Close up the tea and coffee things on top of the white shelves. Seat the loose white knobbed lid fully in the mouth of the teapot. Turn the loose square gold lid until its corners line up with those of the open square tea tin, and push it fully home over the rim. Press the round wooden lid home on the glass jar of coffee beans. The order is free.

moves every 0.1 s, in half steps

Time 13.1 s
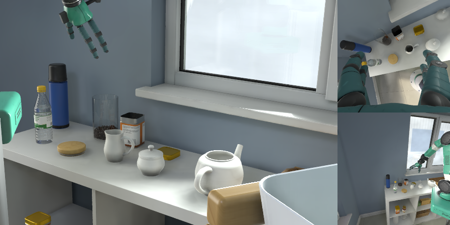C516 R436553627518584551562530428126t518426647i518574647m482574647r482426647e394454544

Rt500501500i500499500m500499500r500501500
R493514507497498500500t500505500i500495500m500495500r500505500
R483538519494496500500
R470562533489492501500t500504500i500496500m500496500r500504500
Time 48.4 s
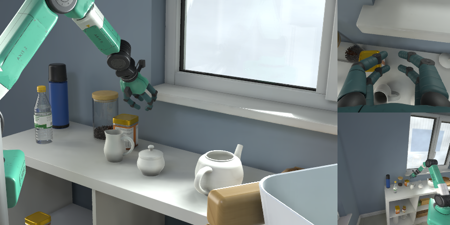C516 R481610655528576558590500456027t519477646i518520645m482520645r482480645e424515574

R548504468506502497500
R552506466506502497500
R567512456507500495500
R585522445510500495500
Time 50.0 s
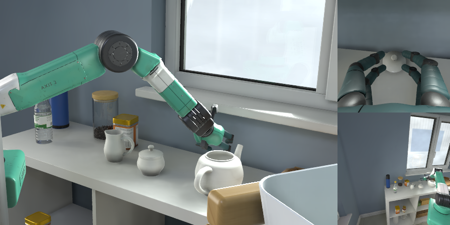C516 R542635624536559572589500455037t519473646i518526646m482526646r482473646e466549557

R500498500
hold
hold
hold
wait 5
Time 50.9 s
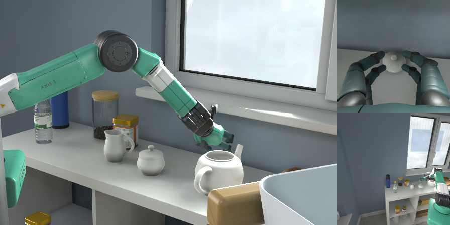C516 R542635624537559572589500455037t519473646i518526646m482526646r482473646e466549557

R508514515
R517526529501500499500
R519532536
R517526532t500505500i500495500m500495500r500506500
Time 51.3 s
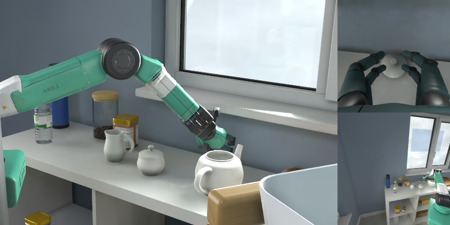C516 R545640629537559572589500455037t519473646i518526646m482526646r482473646e467556560

R513518525t500511500i500489500m500488500r500512500
R511516518t500511500i500489500r500512500
R505508510t500505500i500495500m500495500r500505500
Rt500504499i500494498m500494498r500506498
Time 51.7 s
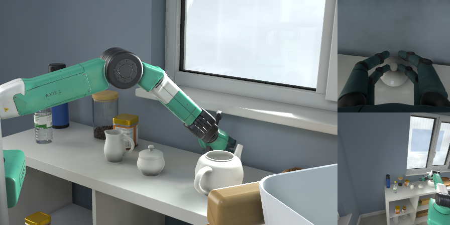C516 R547643633537559572589500455017t519484646i518517646m482517647r482483647e468561563

Rt500505498i500492497m500491497r500509497
Rr500509497
Rt500504499i500494498m500491497r500509497
hold
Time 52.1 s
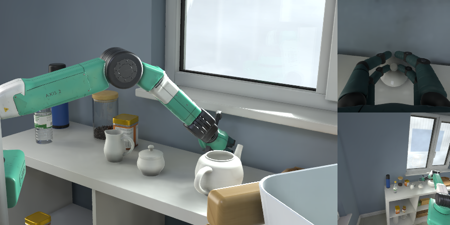C516 R547643633537558572589500455004t519489645i518509644m482516646r482484646e468561563

hold
hold
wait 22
R501498499
R497484492
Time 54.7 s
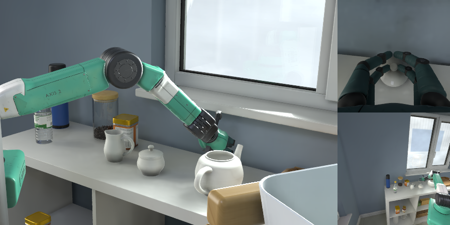C516 R547643633537558572589500455001t519490645i518508643m482516646r482484646e468561563

R489466479
R483448460500498500500
R480438444
R481430434500496500500
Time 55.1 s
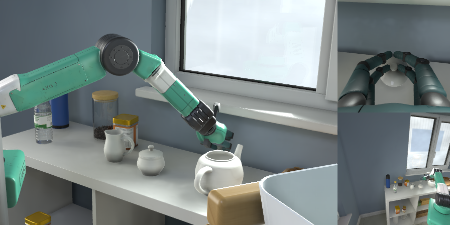C516 R544633625537558573589500455001t519490645i518507643m482516646r482484646e466550558

R481426432
R482426427500496503500
R484428426500494503500
R489434423500494500500
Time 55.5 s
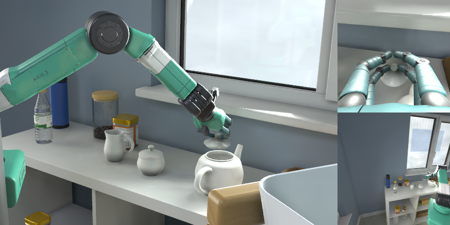C516 R540617610534558574591500458001t519490645i518507643m482516646r482484646e461535547

R495440417500494500500
R503456411
R511470407499496501500
R516486420
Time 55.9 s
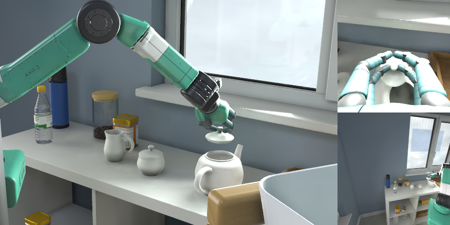C516 R540607591532558575592500461001t519490645i518507643m482516646r482484646e459529535

R517498443500498500500
R511504470
R505502488
hold
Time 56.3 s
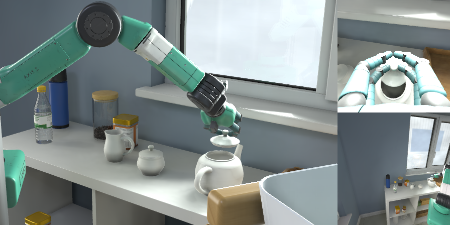C516 R543607583531558575592500462001t519490645i518507643m482516646r482484646e460530531

hold
hold
hold
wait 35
R488500481
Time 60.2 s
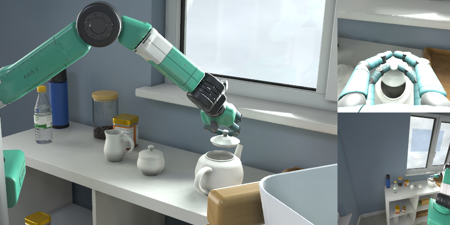C516 R543607583531558575592500462001t519490644i518507643m482516646r482484646e460530531

R477502463500500497500
R478508461
R486518474
R494524489
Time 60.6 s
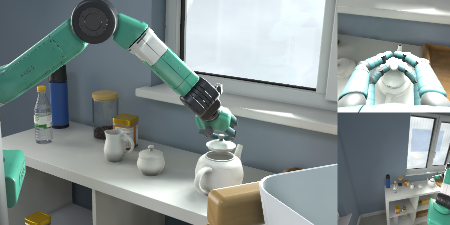C516 R539609576532558575592499462001t519490644i518507643m482516646r482484646e458528527

R497524497
R500524500
R500522500
R500512500
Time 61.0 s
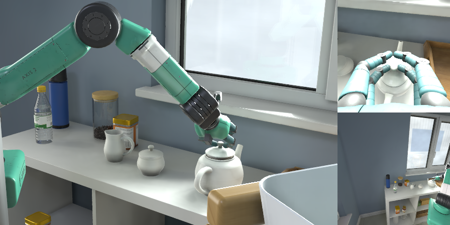C516 R539614576532558575592499462001t519490645i518507643m482516646r482484646e460530527

hold
R500500500
hold
hold
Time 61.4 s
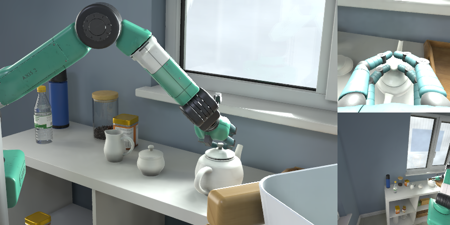C516 R539615576532558575592499462001t519490645i518507643m482516646r482484646e461530527

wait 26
R500502500
R500504500m500492497
R500504500t500497500i500504501m500495498r500505498
Rt500491502i500510503m500502500r500498500
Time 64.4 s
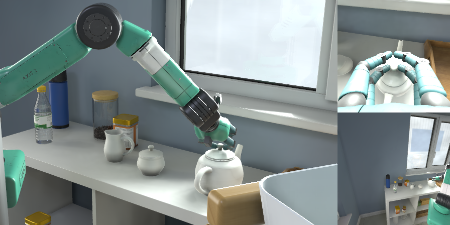C516 R539615576532558575592499462002t519490645i518508643m482516646r482484646e461531527

R500502500t500488502i500514503m500507500r500493500
Rt500490502i500512503m500507501r500493501
Rr500494500
Rt500498500r500497500
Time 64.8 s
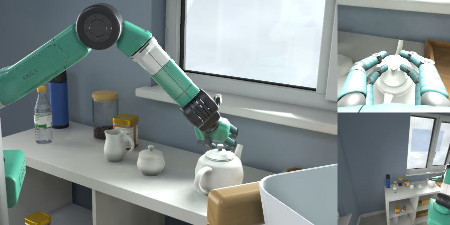C516 R539615576532558575592499462028t519478647i518522647m482522647r482478647e461531527

Rm500501500r500499500
Ri500501500
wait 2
R492478482
R485454462
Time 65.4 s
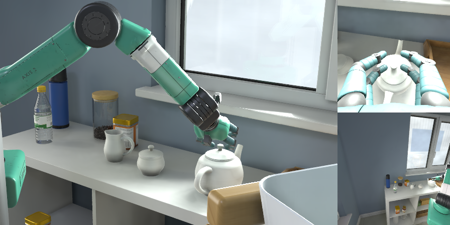C516 R538613573532558575592499462030t519477646i518523647m482523647r482477647e460529526

R478432447
R475428445
R479434449500498503500
R484450461
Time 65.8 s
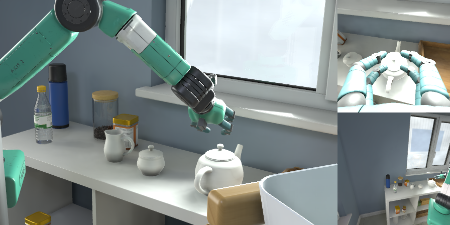C516 R533598562531558575593500462030t519477646i518523647m482523647r482477647e452520520

R493474480
R498490496
R500500500
hold
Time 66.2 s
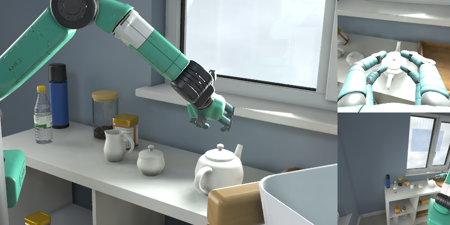C516 R533596561530558575593500462030t519477646i518523647m482523647r482477647e450519519

hold
hold
hold
hold
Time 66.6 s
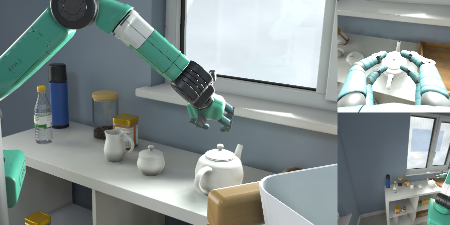C516 R533596561530558575593500462030t519477646i518523647m482523647r482477647e450519519

hold
hold
hold
hold
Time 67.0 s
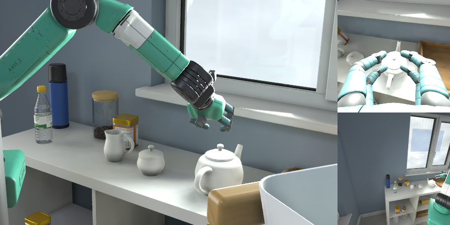C516 R533596561530558575593500462030t519477646i518523647m482523647r482477647e450519519

done
